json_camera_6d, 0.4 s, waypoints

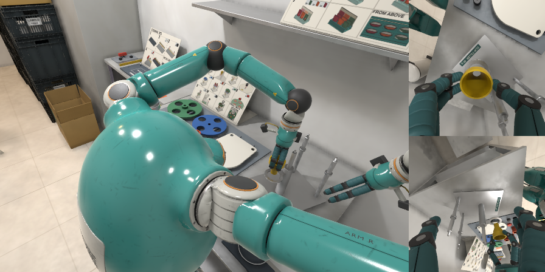R 413 147 640, -20 46 87, -93 20 -32, 126, tips 0 -75 145, 12 74 147, -12 74 147. L 255 85 789, -4 78 62, 45 -54 71, 47, tips 0 33 145, 12 -32 146, -12 -32 146. Base. Camera 748, 4 -78 -62
{"right": {"position": [0.413, 0.147, 0.640], "rotation": [0.322, 0.866, -0.384, -0.926, 0.203, -0.317], "gripper": 0.126, "thumb": [0.000, -0.075, 0.145], "index": [0.012, 0.074, 0.147], "middle": [-0.012, 0.074, 0.147]}, "left": {"position": [0.255, 0.085, 0.789], "rotation": [-0.892, -0.310, 0.328, 0.450, -0.541, 0.711], "gripper": 0.047, "thumb": [0.000, 0.033, 0.145], "index": [0.012, -0.032, 0.146], "middle": [-0.012, -0.032, 0.146]}, "base": [0.000, 0.000, 0.000]}

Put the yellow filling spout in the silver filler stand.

{"right": {"position": [0.413, 0.146, 0.640], "rotation": [0.321, 0.866, -0.383, -0.926, 0.203, -0.317], "gripper": 0.126, "thumb": [0.000, -0.075, 0.145], "index": [0.012, 0.074, 0.146], "middle": [-0.012, 0.074, 0.146]}, "left": {"position": [0.255, 0.088, 0.791], "rotation": [-0.892, -0.308, 0.330, 0.450, -0.541, 0.710], "gripper": 0.033, "thumb": [0.000, 0.017, 0.141], "index": [0.012, -0.019, 0.144], "middle": [-0.012, -0.021, 0.144]}, "base": [0.000, 0.000, 0.000]}
